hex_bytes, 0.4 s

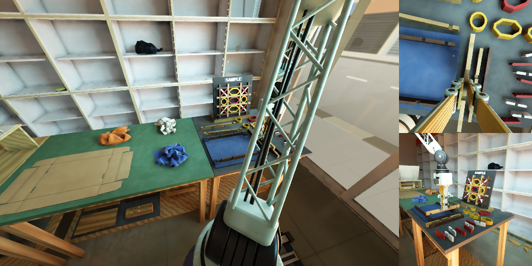R 427 557 725, 2 100 1, 97 -2 25, 11. Base. Camera 651, 0 61 79, 100 0 0

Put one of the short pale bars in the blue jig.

83235480D800800800FFF800800800
